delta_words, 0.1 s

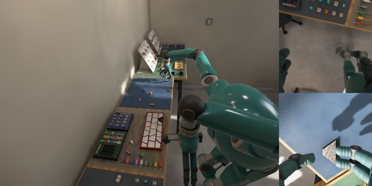R 204 749 1477, 0 100 1, -66 -1 76, 33, tips 0 -26 129, 12 24 131, -12 24 131. L 120 520 375, 0 100 0, 5 0 100, 126, tips 0 75 145, 12 -74 147, -12 -74 147. Base. Camera 786, -4 52 85, 100 8 0

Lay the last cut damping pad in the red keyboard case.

R right 2 down 7 away 11 tipaway 1 close 1t500500500i500500500m500500500 L right 0 B500500500
